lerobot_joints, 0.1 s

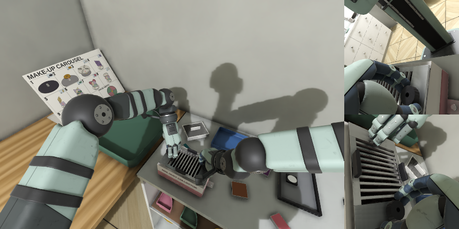R joints 134 19 49 126 41 17 -9, 456 -58 90, 0 1 -100, 95 32 0, 36, tips 12 15 105, 20 64 105, 5 64 105, -8 34 55. L joints 115 2 26 59 -5 -87 -133, 512 76 91, 0 0 -100, 90 45 0, 28, tips 13 -19 104, 20 -60 105, 5 -60 105, -8 -34 55. Torso joints 650. Base. Camera 140 13 593, 75 11 -65, 15 -99 0
{"right_j1.pos": 133.5, "right_j2.pos": 19.2, "right_j3.pos": 48.5, "right_j4.pos": 126.2, "right_j5.pos": 41.0, "right_j6.pos": 17.0, "right_j7.pos": -9.2, "right_grip.pos": 45, "right_thumb_x.pos": 12.2, "right_thumb_y.pos": 14.7, "right_thumb_z.pos": 104.6, "right_index_x.pos": 19.8, "right_index_y.pos": 63.6, "right_index_z.pos": 105.3, "right_middle_x.pos": 4.9, "right_middle_y.pos": 63.7, "right_middle_z.pos": 105.5, "right_ring_x.pos": -7.9, "right_ring_y.pos": 33.8, "right_ring_z.pos": 55.3, "left_j1.pos": 115.1, "left_j2.pos": 1.9, "left_j3.pos": 25.6, "left_j4.pos": 59.0, "left_j5.pos": -5.0, "left_j6.pos": -87.5, "left_j7.pos": -132.5, "left_grip.pos": 35, "left_thumb_x.pos": 13.4, "left_thumb_y.pos": -19.0, "left_thumb_z.pos": 104.0, "left_index_x.pos": 20.3, "left_index_y.pos": -59.7, "left_index_z.pos": 104.9, "left_middle_x.pos": 5.5, "left_middle_y.pos": -59.8, "left_middle_z.pos": 105.5, "left_ring_x.pos": -8.1, "left_ring_y.pos": -33.7, "left_ring_z.pos": 55.4, "t1.pos": 650.3, "forward.pos": 0.0, "left.pos": 0.0, "turn_left.pos": 0.0}

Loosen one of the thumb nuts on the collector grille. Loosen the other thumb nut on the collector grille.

{"right_j1.pos": 133.5, "right_j2.pos": 19.2, "right_j3.pos": 48.5, "right_j4.pos": 126.3, "right_j5.pos": 41.0, "right_j6.pos": 17.0, "right_j7.pos": -9.1, "right_grip.pos": 45, "right_thumb_x.pos": 12.2, "right_thumb_y.pos": 14.1, "right_thumb_z.pos": 104.5, "right_index_x.pos": 19.8, "right_index_y.pos": 63.7, "right_index_z.pos": 105.2, "right_middle_x.pos": 4.9, "right_middle_y.pos": 63.0, "right_middle_z.pos": 105.4, "right_ring_x.pos": -7.9, "right_ring_y.pos": 33.9, "right_ring_z.pos": 54.7, "left_j1.pos": 112.5, "left_j2.pos": -7.0, "left_j3.pos": 17.2, "left_j4.pos": 50.2, "left_j5.pos": -16.9, "left_j6.pos": -99.0, "left_j7.pos": -144.7, "left_grip.pos": 31, "left_thumb_x.pos": 13.1, "left_thumb_y.pos": -17.6, "left_thumb_z.pos": 104.1, "left_index_x.pos": 20.2, "left_index_y.pos": -55.4, "left_index_z.pos": 105.8, "left_middle_x.pos": 5.4, "left_middle_y.pos": -54.5, "left_middle_z.pos": 105.3, "left_ring_x.pos": -8.1, "left_ring_y.pos": -33.8, "left_ring_z.pos": 55.9, "t1.pos": 650.3, "forward.pos": 0.2, "left.pos": 0.0, "turn_left.pos": 0.0}
